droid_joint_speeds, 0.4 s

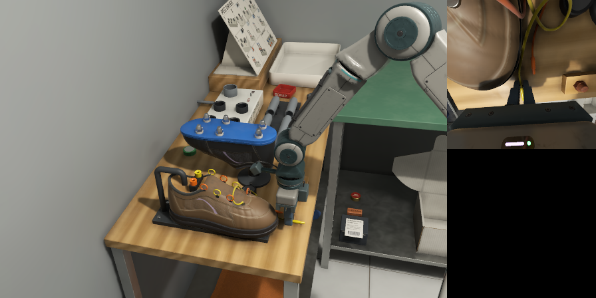R joints 15 44 18 109 -25 31 4, 543 -14 12, 0 0 -100, 27 -96 0, 7. Torso joints 561. Camera 184 746 786, 49 -68 -55, -83 -55 -6

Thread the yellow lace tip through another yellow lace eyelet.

[0.03, -0.05, 0.01, 0.00, 0.07, 0.01, 0.05, 1.00, 0.000]
